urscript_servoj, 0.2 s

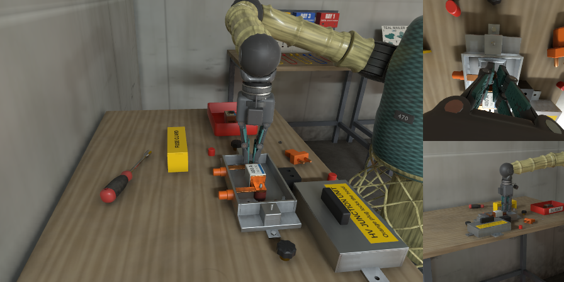R joints 110 28 75 98 -73 -82 9, 745 -11 62, 0 1 -100, -84 54 0, 9. Torso joints 494. Base. Camera 1116 522 409, -40 -80 -44, -90 44 2
servoj([1.9173, 0.4914, 1.3112, 1.7065, -1.2779, -1.4371, 0.1530])
rq_move(235)
set_torso([0.494])
set_base([0.000, 0.000, 0.0000])

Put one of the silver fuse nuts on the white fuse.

servoj([1.9274, 0.4923, 1.3070, 1.7121, -1.2707, -1.4353, 0.2251])
rq_move(255)
set_base([0.000, 0.000, -0.0005])
